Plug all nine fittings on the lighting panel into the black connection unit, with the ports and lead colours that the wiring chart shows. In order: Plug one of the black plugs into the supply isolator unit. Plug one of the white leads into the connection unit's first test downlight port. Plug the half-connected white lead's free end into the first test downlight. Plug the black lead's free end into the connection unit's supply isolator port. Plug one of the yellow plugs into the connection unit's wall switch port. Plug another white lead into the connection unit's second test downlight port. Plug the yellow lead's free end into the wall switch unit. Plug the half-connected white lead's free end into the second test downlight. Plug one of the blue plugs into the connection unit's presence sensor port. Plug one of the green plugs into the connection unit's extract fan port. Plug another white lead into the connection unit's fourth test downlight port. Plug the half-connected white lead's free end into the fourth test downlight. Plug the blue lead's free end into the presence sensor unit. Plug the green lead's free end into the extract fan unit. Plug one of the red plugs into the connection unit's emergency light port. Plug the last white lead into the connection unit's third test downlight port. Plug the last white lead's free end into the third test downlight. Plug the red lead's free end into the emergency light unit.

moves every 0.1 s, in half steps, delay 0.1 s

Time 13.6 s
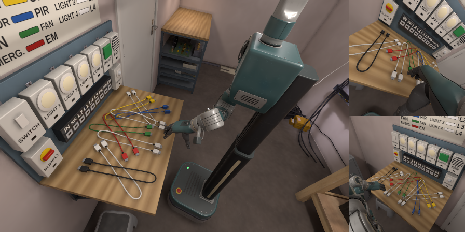C546 R526657360500600500408500539096t515488623i521606624m504606625r487607622l472604602e589646412

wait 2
R496498498501498503500
R488496497501494507500
R479494498503490512500
R473490497504486515500
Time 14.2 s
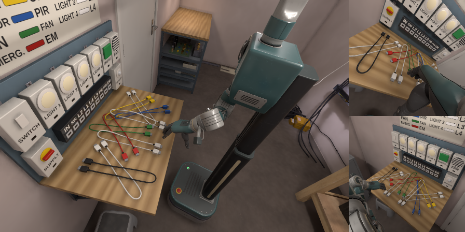C546 R523656359496600501407496536096t515488623i521606624m504606625r487607622l472604602e588646414

R467486495505482519500
R460484491507478525500e478500525
R454480491509474530500e476498531
R451474487512470533500e470496535
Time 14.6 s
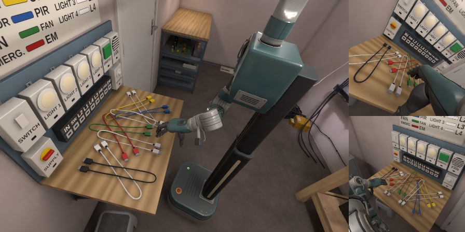C546 R514653358479598504405478521096t515488623i521606624m504606625r487607622l472604602e583646419

R450468485515464537500e463494541
R449464482516460539500e459492545
R451460477519458541500e454488550
R455456474522454544500e453484554
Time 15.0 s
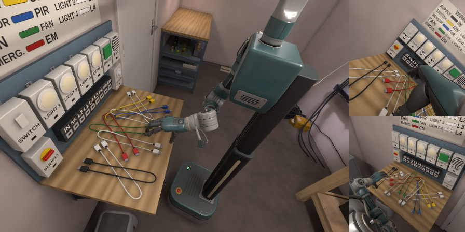C546 R503645354452587506412452491096t515488623i521606624m504606625r487607622l472604602e574644428

R462456468527450549500e451480557
R469456467530448550500e448474560
R478458464533446549500e446468564
R487464464537442551500e445462566
